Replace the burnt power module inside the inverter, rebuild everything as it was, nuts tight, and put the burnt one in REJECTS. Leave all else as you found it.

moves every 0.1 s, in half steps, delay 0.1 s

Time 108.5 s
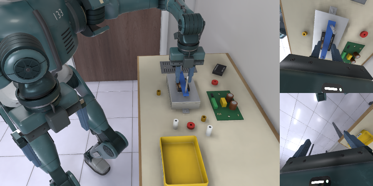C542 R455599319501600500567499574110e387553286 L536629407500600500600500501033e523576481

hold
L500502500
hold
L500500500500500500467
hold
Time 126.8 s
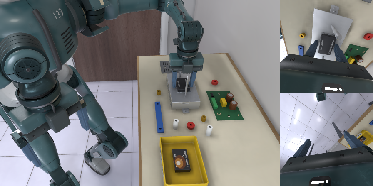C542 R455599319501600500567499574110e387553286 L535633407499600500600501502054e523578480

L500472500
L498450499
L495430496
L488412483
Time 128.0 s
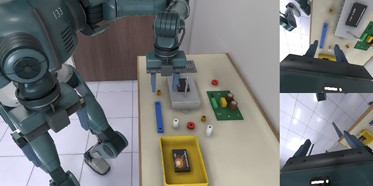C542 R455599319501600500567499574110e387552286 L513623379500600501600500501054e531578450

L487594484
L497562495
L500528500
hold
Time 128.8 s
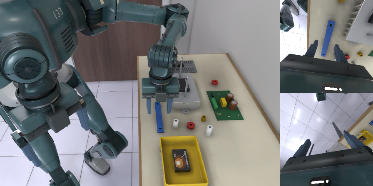C542 R455599319501600500567499574110e387552286 L511638377500600500600500501054e531585449

L500534500
L500522500
L502512501
hold
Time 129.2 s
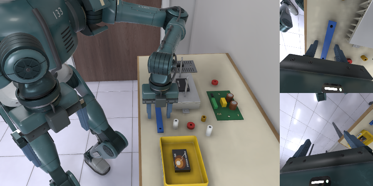C542 R455599319501600500567499574110e387552286 L512643377500600500600500501054e530587449

L500500500
hold
L500500500500500500460
L500500500500500500460
L500500500500500500460
L500500500500500500460
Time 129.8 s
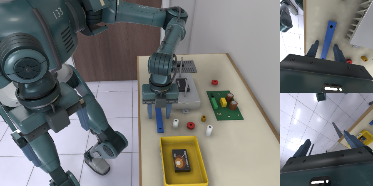C542 R455599319501600500567499574110e387552286 L512643377500600500600500501040e530587449

L500500500500500500465
hold
hold
hold
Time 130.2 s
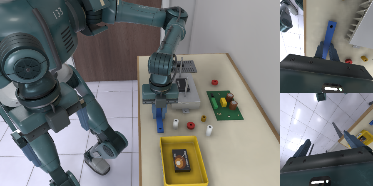C542 R455599319501600500567499574110e387552286 L512643377500600500600500501019e530587449

L500498500
L500492500
L500480500
L503454503
L506428508e506466505
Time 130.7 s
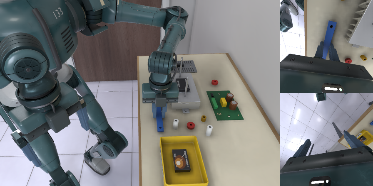C542 R455599319501600500567499574110e387552286 L512640377500600500600500501019e530585450

L515402520e506452518
L528386536e503446534
L546390558
L559408576
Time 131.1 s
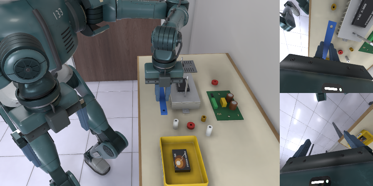C542 R455599319501600500567499574110e387553286 L516619382500600500600500501019e531575457

L572436589
L576462593
L564488580
L546506558
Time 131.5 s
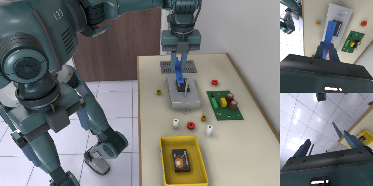C542 R455599319501600500567499574110e387553286 L531606401499600500600501501019e526572475

L523512529501498498500
L508506509
hold
hold
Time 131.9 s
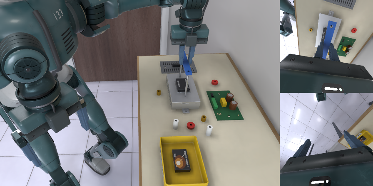C542 R455599319501600500567499574110e387553286 L536608407500600500600500502019e524572478

L500508497
L500516497
L500522500
L500522500
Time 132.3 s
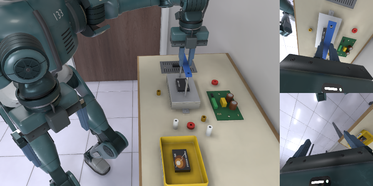C542 R455599319501600500567499574110e387553286 L536611407500600500600500502019e524573479

L500522500
L500520500
L500512500
hold
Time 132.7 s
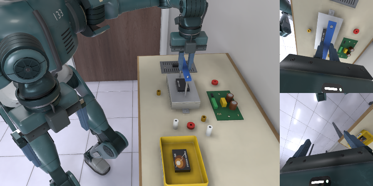C542 R455599319501600500567499574110e387553286 L536614407500600500600500502019e524574479

hold
L503504500
L504502501
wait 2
L498502499
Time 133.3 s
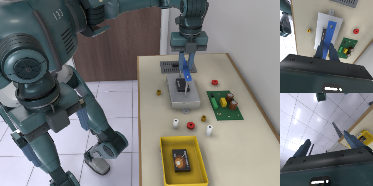C542 R455599319501600500567499574110e387553286 L536614407500600500600500502019e524574479

L494502501
hold
hold
L499502502
L502502504
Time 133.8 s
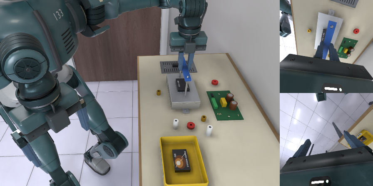C542 R455599319501600500567499574110e387553286 L535614407500600500600500502019e524574479

hold
hold
L500500497
L501500493
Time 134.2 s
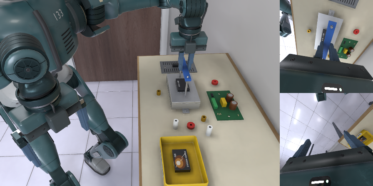C542 R455599319501600500567499574110e387553286 L536614407500600500600500502019e524574479

hold
hold
L500502497
L500502500
L500502500
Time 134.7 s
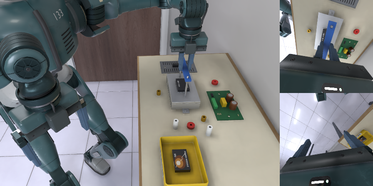C542 R455599319501600500567499574110e387553286 L536615407500600501600500502019e524574479

hold
hold
L500522500
L500546500e496502507
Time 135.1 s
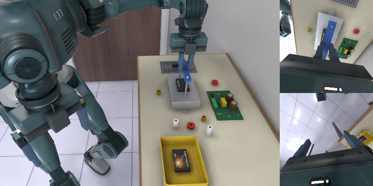C542 R455599319501600500567499574110e387553286 L536616407500600500600500502019e524575479

L500562500
L500562500
L500550500
L500530500
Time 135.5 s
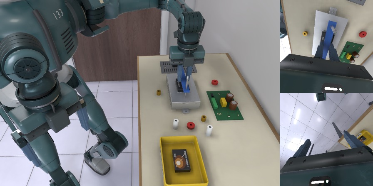C542 R455599319501600500567499574110e387553286 L536629407500600500600500502019e523576481

L500514500
hold
hold
L500500500500500500512
hold
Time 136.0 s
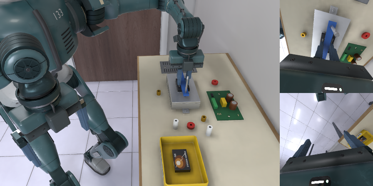C542 R455599319501600500567499574110e387553286 L536631407500600500600500502019e523577481

hold
hold
L500496500
L500484500
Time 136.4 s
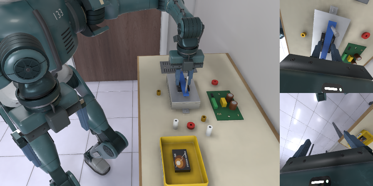C542 R455599319501600500567499574110e387553286 L536631407500600500600500502031e523577481

L500466500
L500446497500498500500
L502430491500490500500
L510416475500466500500
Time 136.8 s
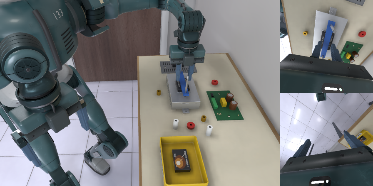C542 R455599319501600500567499574110e387553286 L536622406500600500600500503031e524575479

L518412455500442500500
L524436439500424500500
L526472433500414500500e525488428
L528506430500408500500e519494433
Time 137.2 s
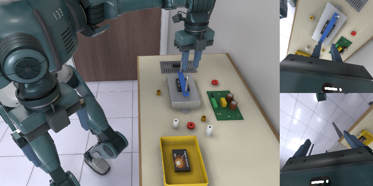C542 R455599319501600500567499574110e387553286 L540607396500600500588500547031e529572466

L528526430500408500500
L527550429499408502500
L528568430497410500500
L524592439500420500500
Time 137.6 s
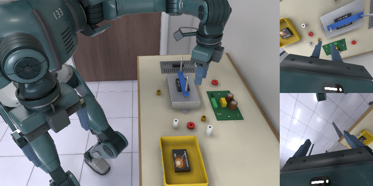C542 R455599319501600500567499574110e387553286 L546614381499600500539500592031e532575451

L519604451500434500500
L512594469498458499500e499530473
L507570485498480499500
L503538497
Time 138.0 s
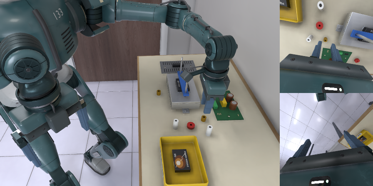C542 R455599319501600500567499574110e387553286 L549633372500600500499500600031e531581445

L500514500
hold
hold
L500518500
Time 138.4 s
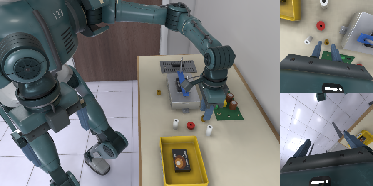C542 R455599319501600500567499574110e387553286 L549636372500600500498500600031e531582445

L499532502
L499532502
L500522500
hold
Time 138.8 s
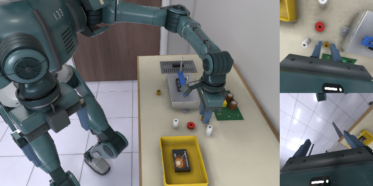C542 R455599319501600500567499574110e387553286 L549642372500600500498500600031e531585445

L500504500
hold
hold
L500500500500500500478
hold
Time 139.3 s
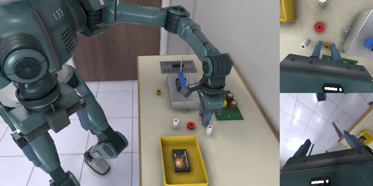C542 R455599319501600500567499574110e387553286 L549643372500600500498500600030e531585445

hold
hold
hold
hold
L500490500500500500494
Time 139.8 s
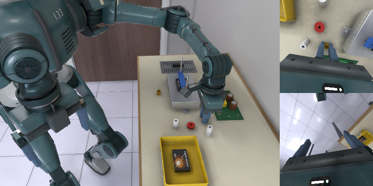C542 R455599319501600500567499574110e387553286 L549643372500600500498500600015e531585445

L500474500
L500452500
L500430500
L496416505
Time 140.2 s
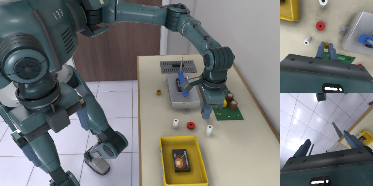C542 R455599319501600500567499574110e387553286 L549633372500600500498500600015e531582445

L493410512
L484412526
L474412541e501460537
L460422558
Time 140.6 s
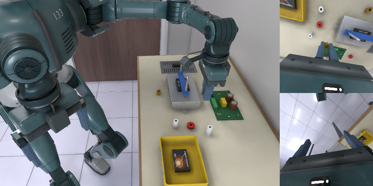C542 R455599319501600500567499574110e387553286 L546614377500600499498501600015e532574450

L452438572
L456466570
L466500555
L479516532
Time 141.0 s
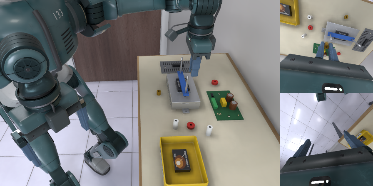C542 R455599319501600500567499574110e387553286 L537606391500600499498501600015e530572463

L491512511
hold
L500502500
hold
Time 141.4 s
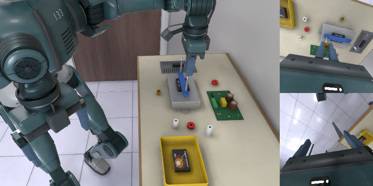C542 R455599319501600500567499574110e387553286 L536608392500600500498500600015e530572464

L500506500
L500512500
L500518500
L500522500
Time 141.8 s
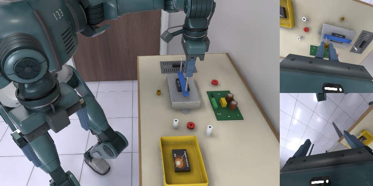C542 R455599319501600500567499574110e387553286 L536610392500600500498500600015e529573465

L500524500
L500522500
L500516500
hold
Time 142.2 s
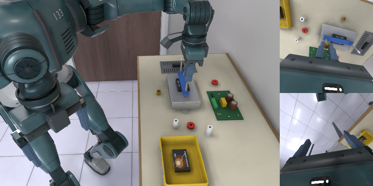C542 R455599319501600500567499574110e387553286 L536614392500600500498500600015e529575466

hold
hold
L500518500
L501540498
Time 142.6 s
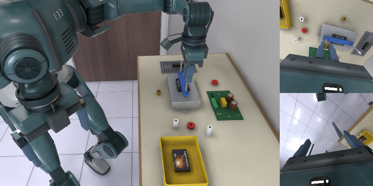C542 R455599319501600500567499574110e387553286 L536616392500600500498500600015e529575466

L500554500
L500554500
L500544500
L500528500
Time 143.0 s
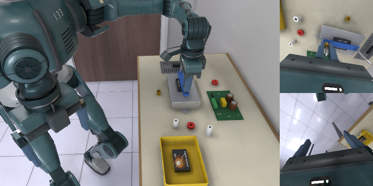C542 R455599319501600500567499574110e387553286 L536627392500600500498500600015e529579467

L500512500
hold
hold
L500500500501500498513
hold
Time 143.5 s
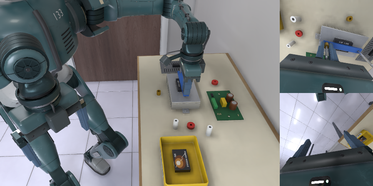C542 R455599319501600500567499574110e387553286 L536628392500600500498500600015e528579467

hold
hold
L500488500
L500462500
